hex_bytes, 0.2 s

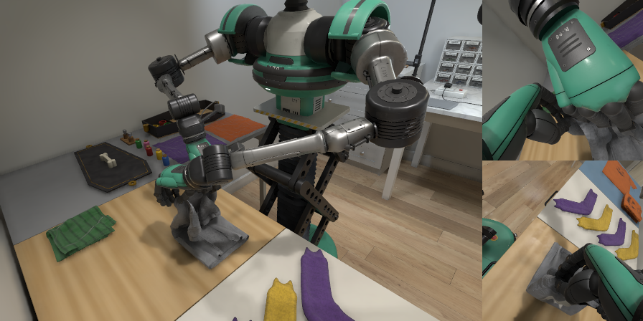R -106 432 628, -18 96 20, 66 27 -70, 0, tips 15 41 123, 22 56 125, 5 55 125, -12 52 122, -28 54 110. L -176 421 554, -24 95 17, 78 30 -55, 0, tips 16 -42 122, 21 -57 125, 5 -56 124, -12 -52 122, -28 -54 109. Base. Camera 1330, -2 50 87, 100 5 0

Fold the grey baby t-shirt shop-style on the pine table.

8038D48128847EC806FFF8008008008008008008008008008008008008008008007D48DC7FC8777F9800FFF800800800800800800800800800800800800800800800800800800
